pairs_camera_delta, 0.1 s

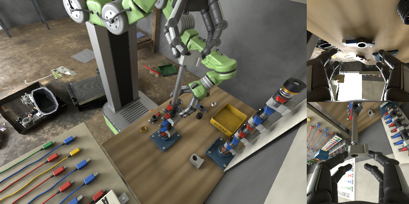R 84 -111 300, -2 99 12, 100 1 7, 42, tips 19 -29 147, 18 30 147, -18 24 146, -18 -23 146. L 123 13 682, -69 60 41, 26 74 -63, 101, tips 18 58 147, 18 -59 146, -18 -58 147, -18 58 147. Base. Camera 1285, 5 -66 -75

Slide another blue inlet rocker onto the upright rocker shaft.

R: position x=-1 y=+9 z=+10 rotation rx=-0.3 ry=+1.7 rz=+2.2 grip=-16 thumb thumb_x=+0 thumb_y=+10 thumb_z=-2 index index_x=+0 index_y=-15 index_z=-4 middle middle_x=+0 middle_y=-7 middle_z=-2 ring ring_x=+0 ring_y=+7 ring_z=-2 | L: position x=+0 y=+0 z=+0 grip=+1 thumb thumb_x=+0 thumb_y=+0 thumb_z=+0 index index_x=+0 index_y=-1 index_z=+1 middle middle_x=+0 middle_y=+0 middle_z=+0 ring ring_x=+0 ring_y=+0 ring_z=+0 | base forward=+0 left=+0 turn_left=+0.0
